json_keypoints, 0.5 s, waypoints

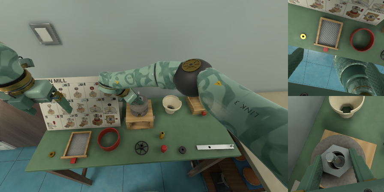R 526 -6 984, 29 -51 -81, -86 -50 1, 46. L 380 293 1115, 9 0 -100, 1 -100 0, 110. Base. Camera 126 -5 1437, 68 -5 -73, -7 -100 0
{"right": {"points": [491.8, 55.0, 1081.6, 554.7, 11.1, 983.6, 497.9, -22.2, 984.2]}, "left": {"points": [369.9, 293.3, 1234.8, 380.8, 228.4, 1115.3, 380.0, 358.4, 1115.3]}, "base": [0.0, 0.0, 0.000]}

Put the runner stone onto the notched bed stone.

{"right": {"points": [491.2, 56.5, 1075.7, 548.8, 8.4, 978.0, 500.5, -19.0, 978.8]}, "left": {"points": [369.4, 293.3, 1234.9, 380.4, 228.4, 1115.4, 379.6, 358.4, 1115.4]}, "base": [0.0, -0.1, 0.000]}
